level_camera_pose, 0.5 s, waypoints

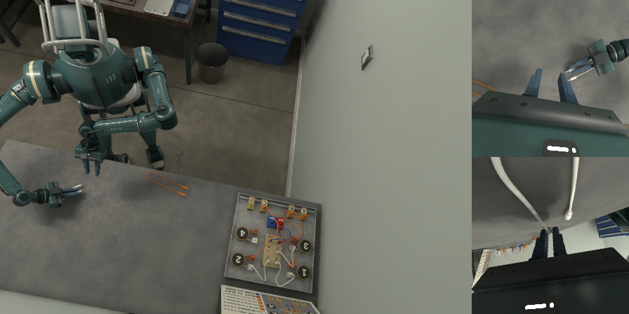R -586 1386 404, 75 57 34, -42 0 91, 11. L -470 1219 448, -9 84 -54, -99 0 17, 32. Base. Camera 2203, 11 91 41, 99 -12 0
R354846351575557534458500591011 L382805362491584446401500517032 B500500500

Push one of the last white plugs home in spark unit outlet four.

R355829349573560532460500592000
